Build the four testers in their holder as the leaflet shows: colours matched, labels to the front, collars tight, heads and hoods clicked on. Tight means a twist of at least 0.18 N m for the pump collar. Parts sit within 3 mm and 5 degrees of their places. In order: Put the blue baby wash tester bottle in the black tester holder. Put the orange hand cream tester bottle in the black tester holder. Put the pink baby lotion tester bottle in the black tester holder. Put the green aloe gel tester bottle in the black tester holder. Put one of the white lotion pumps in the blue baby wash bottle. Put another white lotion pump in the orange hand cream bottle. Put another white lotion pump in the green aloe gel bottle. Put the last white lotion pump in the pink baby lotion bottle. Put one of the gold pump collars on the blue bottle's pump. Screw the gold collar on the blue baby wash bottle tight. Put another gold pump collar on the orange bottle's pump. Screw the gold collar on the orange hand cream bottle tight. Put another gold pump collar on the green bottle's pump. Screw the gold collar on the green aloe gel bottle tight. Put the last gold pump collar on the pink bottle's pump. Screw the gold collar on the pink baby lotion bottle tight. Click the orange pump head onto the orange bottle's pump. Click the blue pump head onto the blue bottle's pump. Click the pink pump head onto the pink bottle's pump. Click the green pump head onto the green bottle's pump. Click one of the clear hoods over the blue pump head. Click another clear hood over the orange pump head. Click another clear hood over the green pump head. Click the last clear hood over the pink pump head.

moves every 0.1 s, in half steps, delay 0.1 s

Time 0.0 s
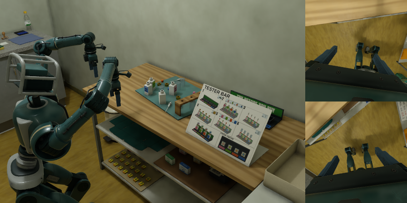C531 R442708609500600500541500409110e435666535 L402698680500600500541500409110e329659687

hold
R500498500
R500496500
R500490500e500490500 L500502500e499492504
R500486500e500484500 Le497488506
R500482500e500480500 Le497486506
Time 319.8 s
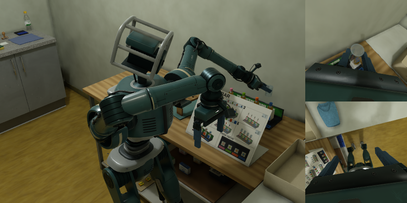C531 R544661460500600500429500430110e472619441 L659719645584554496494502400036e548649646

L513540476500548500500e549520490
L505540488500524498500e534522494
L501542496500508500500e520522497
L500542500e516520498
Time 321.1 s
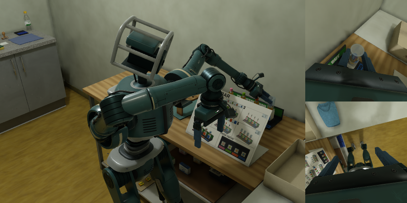C531 R544661461500600500429500430110e472619441 L662734640579555471465501406036e560658644

hold
L500502502e503496497
L500506502e511496495
L500510500
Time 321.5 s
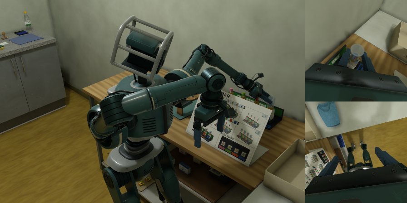C531 R544661461500600500429500430110e472619441 L662734641579554471465501406036e560658644

L500512500
hold
L500508498500500500500
hold
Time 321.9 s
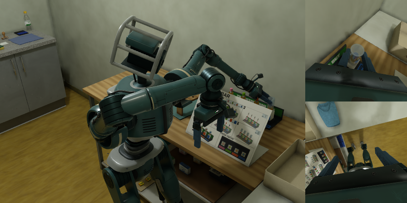C531 R543661460500600500429500430110e472619441 L662735641580553471465501406036e561659644

hold
L501500498
L501490498
hold
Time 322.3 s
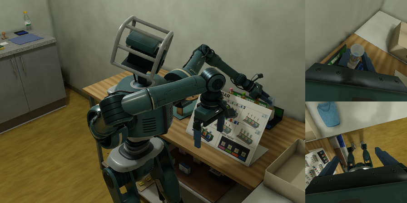C531 R544662461500600500429500430110e472619441 L662735641579553471465501406036e560659644

L498494500
hold
hold
hold
hold
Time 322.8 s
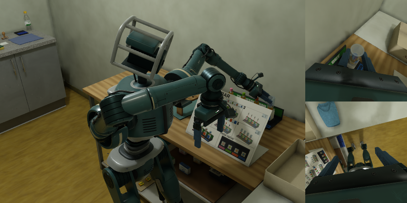C531 R544661461500600500429500430110e472619441 L662733641579553471465501406036e560658644

hold
L500504498
L500508498
L500510500
L500510502
L500506500
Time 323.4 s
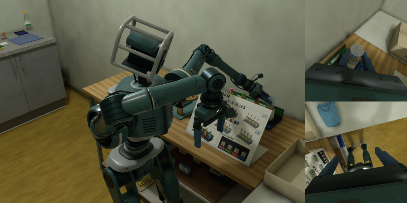C531 R544661461500600500429500430110e472619441 L662735641579553471465501406036e560659644

hold
hold
L500512500
L500524500
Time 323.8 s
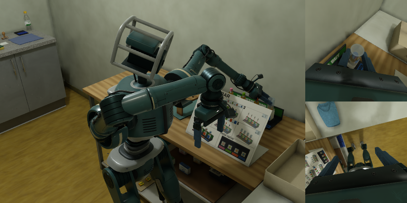C531 R544661461500600500429500430110e472619441 L662735641579553471465501406036e561659644

L502524500
L500518500
L498514500
L500512500
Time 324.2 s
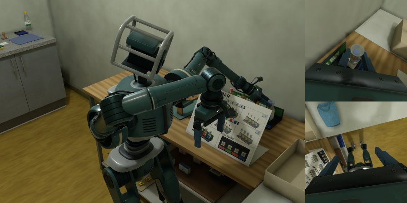C531 R544661461500600500429500430110e472619441 L662740641579553471465501406036e562662644

L500516500500500502500
L500518500
hold
hold
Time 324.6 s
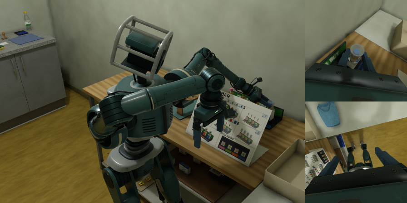C531 R543661460501600500429500430110e472619441 L662741641580552471465501406037e562664644

L500508500
L500500500
L500494500
L499490502
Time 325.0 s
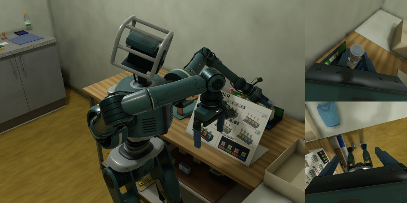C531 R544662461500600500429500430110e472619441 L662740640580553471465501406037e562663644

hold
hold
hold
hold
hold
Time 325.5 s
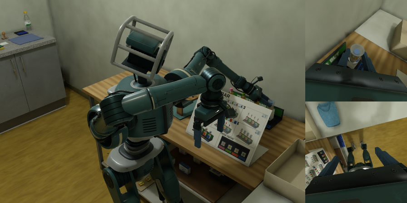C531 R544661461500600500429500430110e472619441 L662739641579553471465501406037e562662644

hold
L500504500
L500510500500500502511
hold
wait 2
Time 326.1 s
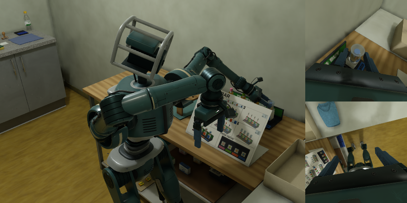C531 R544661461500600500429500430110e472619441 L662740641579554471465501406047e562662643

hold
hold
L500488500
L500472500
L498462500
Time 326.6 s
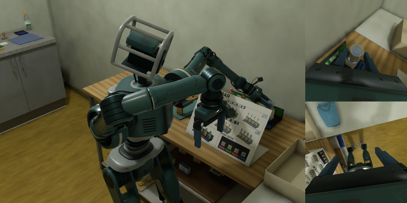C531 R544661461500600500429500430110e472619441 L662740641579554471465501406048e562661643

L497456505500500500504
L480462529500492502500
L460472559501482506500
L439480590503464512500
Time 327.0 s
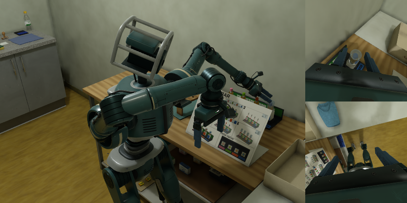C531 R544661460500600500429500430110e472619441 L660731643579555473467501405052e559654643

L425488610503448514500
L423494611501446514500
L431498599499454513500
L446500576500466510500
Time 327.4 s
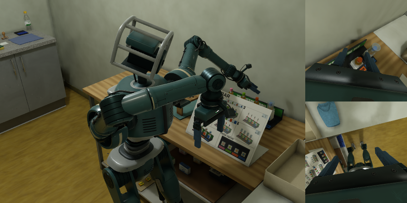C531 R544661461500600500429500430110e472619441 L645728665578562501501501400052e548646645

L463500554499480506500
L482500527501490504500
hold
L500500500500500500500
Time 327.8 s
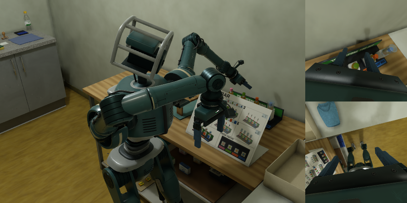C531 R544661461500600500429500430110e472619441 L637727678574566515518502402052e546642644

hold
hold
B499500501
B497500510
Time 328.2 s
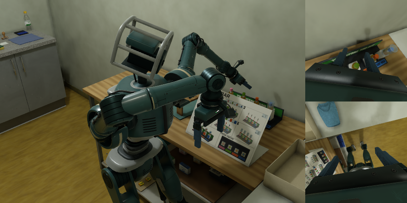C531 R544661461500600500429500430110e472619441 L637727678574566515518502402052e546642644

B492501526
B487502543
B482502556
B480502562
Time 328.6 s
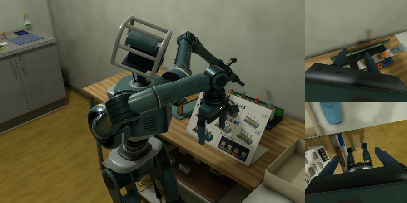C531 R548662468500600500434500425110e477619443 L625727691572566520525502403052e536642651

B480502564
B482502558
B486502546
L502500498 B491501530
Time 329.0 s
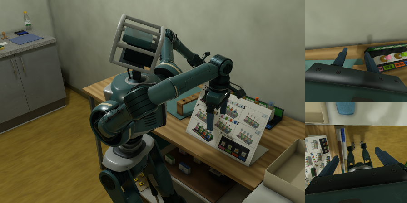C531 R554661488500600500449500414110e490619451 L589727723567566533543502410052e510642666

B496500513
hold
hold
hold
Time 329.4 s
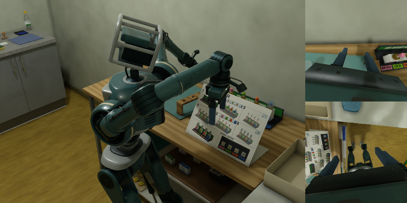C531 R556661494500600500454500411110e494619453 L577727730566566537548502412052e501642669

hold
hold
hold
L483510513500496502500
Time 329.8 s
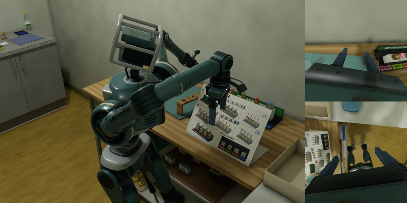C531 R556661494500600500454500411110e494619453 L578727730565566537548502412052e501642669

L462524529498488504500
L438538545496472506500
L419548558493454507500
L406554565491442509500
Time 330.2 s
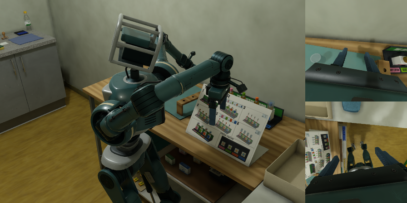C531 R556661494500600500454500411110e494619453 L567733738557569545561502421052e501644670

L404556566491436509500
L411552561491440507500
L422544552492452505500
L438532541494466503500
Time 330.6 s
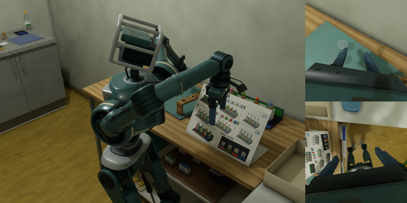C531 R556661494500600500454500411110e494619453 L548745752530575560589502454052e503651672

L460522529496478502500
L479512514
hold
hold
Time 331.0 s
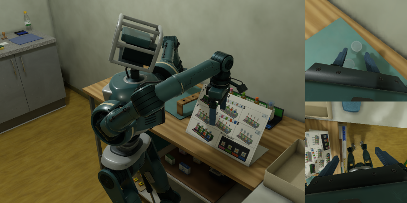C531 R556661494500600500454500411110e494619453 L541749757521577561594502466052e518653672

hold
hold
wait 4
L502500500
L502500500500498500500
